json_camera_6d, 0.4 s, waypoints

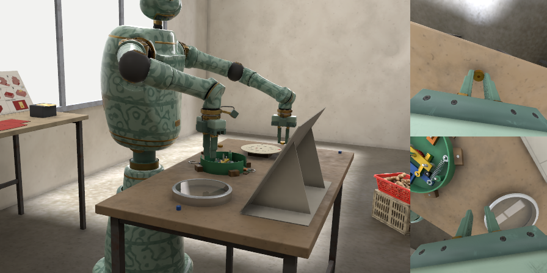R 16 57 1445, -3 98 20, 56 18 -81, 27. L 366 21 2018, -2 98 21, 94 9 -32, 22. Base. Camera 458, 2 -98 -21
{"right": {"position": [0.016, 0.057, 1.445], "rotation": [0.827, -0.092, 0.555, 0.562, 0.185, -0.806], "gripper": 0.027}, "left": {"position": [0.366, 0.021, 2.018], "rotation": [0.332, -0.187, 0.925, 0.943, 0.090, -0.320], "gripper": 0.022}, "base": [0.000, 0.000, 0.000]}

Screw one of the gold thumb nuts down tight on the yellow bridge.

{"right": {"position": [0.016, 0.057, 1.445], "rotation": [0.827, -0.092, 0.555, 0.562, 0.185, -0.806], "gripper": 0.027}, "left": {"position": [0.330, -0.023, 1.962], "rotation": [0.465, -0.175, 0.868, 0.885, 0.120, -0.450], "gripper": 0.017}, "base": [0.000, 0.000, 0.000]}
